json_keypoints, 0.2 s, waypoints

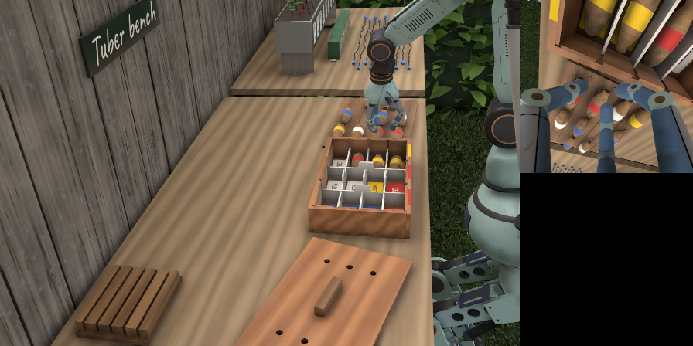R 302 -46 108, 4 -15 -99, 100 7 3, 32, tips 0 -34 147, 18 11 147, -15 9 147. Base. Camera -30 1435 846, 38 -77 -50, -91 -40 -9
{"arm": {"points": [297.2, -27.0, 226.9, 275.5, -47.4, 107.7, 327.7, -43.8, 109.1], "thumb": [0.0, -33.9, 146.9], "index": [18.3, 11.1, 147.1], "middle": [-14.7, 9.0, 146.6]}, "base": [0.0, 0.0, 0.000]}

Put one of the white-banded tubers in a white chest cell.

{"arm": {"points": [299.0, -102.0, 216.4, 275.4, -109.4, 96.0, 328.0, -106.8, 97.1], "thumb": [0.0, -34.2, 146.6], "index": [18.4, 11.5, 147.1], "middle": [-14.9, 8.9, 146.5]}, "base": [0.0, 0.2, 0.000]}
